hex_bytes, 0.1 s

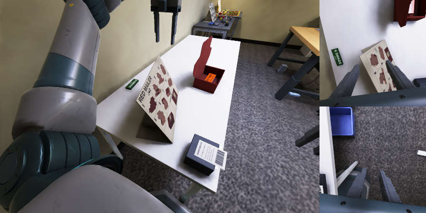R 500 370 177, 0 100 0, 80 0 -60, 36. L 27 188 673, 0 100 0, 89 0 -45, 75. Base. Head 36 45. Camera 539, 0 71 70, 100 0 0

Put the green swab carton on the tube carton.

800800800800800800B887EC6F27CF7FA8027F269C800800800800800
